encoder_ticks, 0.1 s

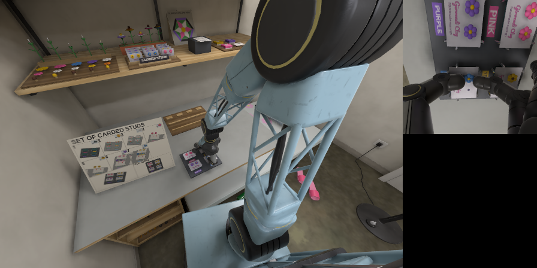R joints -4 9 3 142 0 25 -8, 458 49 811, 6 2 -100, 97 25 7, 12, tips 0 -20 157, 30 110 168, 0 15 159, -30 113 167. Torso joints 344. Base. Camera 18 186 1496, 67 -15 -72, -22 -98 0
2006,2153,2083,3663,2050,2333,1960,12,0,-20,157,30,110,168,0,15,159,-30,113,167,344,0,0,2048

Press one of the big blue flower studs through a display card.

2007,2162,2082,3665,2050,2324,1958,0,0,-19,157,30,110,167,0,11,158,-30,116,164,344,0,0,2048
